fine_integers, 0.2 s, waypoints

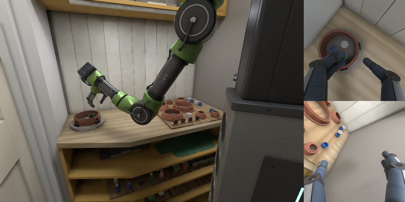R 531 12 1048, 86 38 -35, 42 -12 90, 126, tips 0 -75 146, 12 74 147, -12 74 147. L 203 786 952, 15 40 -91, 95 -31 2, 42, tips 0 30 145, 12 -29 147, -12 -29 147. Base. Camera -436 171 1239, 88 35 -32, 37 -93 0
53135,1193,104793,14872,16864,14130,12610,0,-7486,14558,1151,7368,14672,-1152,7368,14672,20272,78620,95152,-23032,-16808,-5271,4150,0,2990,14541,1152,-2879,14652,-1151,-2861,14678,0,0,0

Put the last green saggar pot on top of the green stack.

53176,1198,104776,14876,16869,14143,12610,0,-7483,14560,1151,7360,14675,-1151,7360,14675,25626,75629,95665,-23164,-11760,-5699,4121,0,2999,14536,1151,-2847,14644,-1152,-2878,14670,5,-3,0
